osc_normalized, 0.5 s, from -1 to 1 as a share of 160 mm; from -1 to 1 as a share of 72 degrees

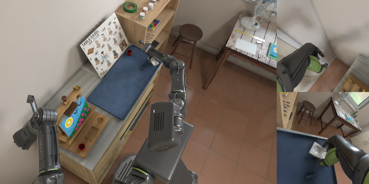R 381 -726 26, 0 0 -100, -46 -89 0, 30, tips 15 15 124, 15 77 125, 7 44 74, -10 40 65, -21 39 59. L 536 275 379, 19 -9 -98, -42 -91 0, 15, tips 15 -26 125, 15 -68 126, 6 -44 74, -10 -41 66, -21 -39 60. Base. Camera 49 358 1276, 19 -51 -84, -87 -49 10

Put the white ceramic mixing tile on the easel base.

[0.001, 0.001, 0.117, 0.000, 0.000, 0.000, 0.72, 0.004, 0.045, -0.008, 0.002, -0.040, -0.008, 0.000, 0.000, -0.024, 0.001, -0.001, -0.027, 0.003, 0.007, -0.022, 0.000, 0.000, 0.000, 0.000, 0.000, 0.000, 0.68, 0.000, 0.000, 0.000, 0.000, 0.000, 0.000, 0.000, 0.000, 0.000, 0.000, 0.000, 0.000, 0.000, 0.000, 0.000, 0.000, 0.000, 0.000]
